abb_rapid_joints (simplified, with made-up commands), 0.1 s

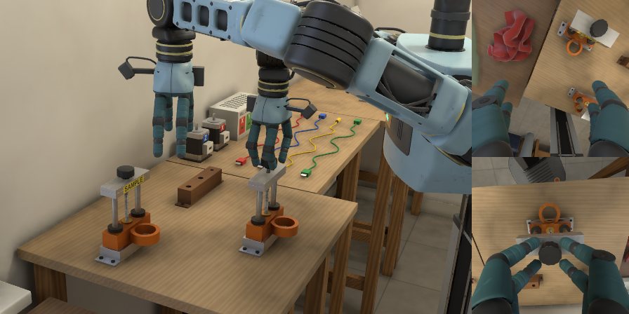R joints 103 33 -93 121 -79 88 -155, 352 -57 1034, 0 0 -100, 45 89 0, 26, tips 19 -22 131, 19 21 130, -19 21 131, -19 -21 131. L joints 121 24 -110 77 -61 91 -42, 524 112 1131, 0 0 -100, 0 -100 0, 112, tips 19 66 131, 19 -66 131, -19 -66 131, -19 66 131. Torso joints 721. Base. Camera 404 1100 1477, 1 -93 -36, -100 -3 4
T_ROB_R: MoveAbsJ [102.6,32.8,-93.0,121.1,-78.8,87.7,-155.4], v10, fine, tool0;
T_ROB_R: g_MoveTo 26.2;
T_ROB_R: Set_thumb [19.0,-21.6,130.6];
T_ROB_R: Set_index [18.6,20.8,130.5];
T_ROB_R: Set_middle [-18.6,21.1,130.9];
T_ROB_R: Set_ring [-18.6,-21.3,130.8];
T_ROB_L: MoveAbsJ [121.0,23.6,-110.1,76.7,-61.2,90.6,-41.8], v10, fine, tool0;
T_ROB_L: g_MoveTo 111.7;
T_ROB_L: Set_thumb [18.6,66.1,131.0];
T_ROB_L: Set_index [18.6,-66.1,131.1];
T_ROB_L: Set_middle [-18.6,-66.1,131.1];
T_ROB_L: Set_ring [-18.6,66.1,131.0];
Set_torso [721.2];
Set_base [0.0,0.0,0.0];

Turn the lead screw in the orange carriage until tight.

T_ROB_R: MoveAbsJ [102.7,32.7,-93.0,121.1,-78.8,87.7,-155.3], v10, fine, tool0;
T_ROB_R: g_MoveTo 21.6;
T_ROB_R: Set_thumb [19.1,-16.0,130.5];
T_ROB_R: Set_index [18.6,15.7,130.4];
T_ROB_R: Set_middle [-18.6,16.2,130.9];
T_ROB_R: Set_ring [-18.6,-16.3,130.8];
Set_base [-0.1,0.0,0.0];
